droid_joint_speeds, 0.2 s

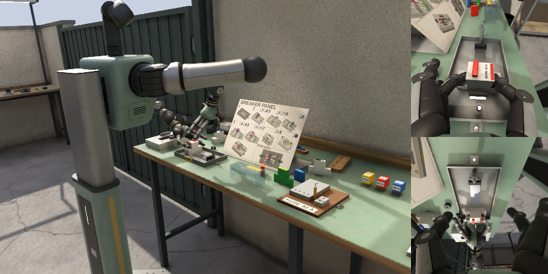R joints 95 47 -97 125 -67 5 -12, 421 -105 150, -2 31 -95, -100 -3 1, 104, tips 0 -62 145, 23 102 129, 0 60 147, -23 102 129. L joints 58 53 -90 105 -29 21 132, 441 33 55, -5 -87 -50, -100 6 -1, 38, tips 0 29 144, 23 -79 145, 0 -26 146, -23 -79 145. Torso joints 798. Base. Camera -629 -1232 603, 65 70 -29, 72 -69 -6

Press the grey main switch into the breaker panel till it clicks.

[0.00, 0.01, 0.00, 0.03, 0.00, -0.01, 0.02, 0.17, 0.000, 0.000, 0.000, 0.000, 0.000, 0.000, 0.000, 0.000, 0.000, 0.000, 0.000, 0.000, 0.04, 0.03, 0.04, 0.09, -0.05, -0.03, 0.07, 0.82, 0.000, 0.000, 0.000, 0.000, 0.000, 0.000, 0.000, 0.000, 0.000, 0.000, 0.000, 0.000, 0.002, 0.000, 0.000, 0.00]
